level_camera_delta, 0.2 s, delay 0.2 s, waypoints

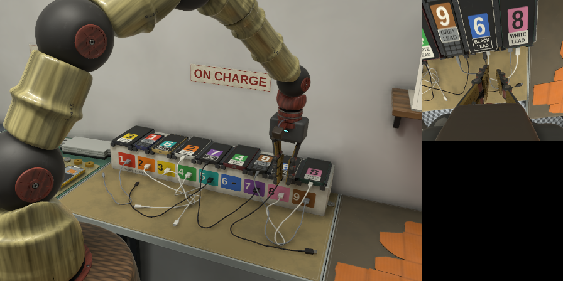R 218 543 1004, 2 100 3, 89 0 -46, 18. Base. Camera 682, 1 40 92, 100 -3 0

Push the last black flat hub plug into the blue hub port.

R526503407504573496510 B500500500
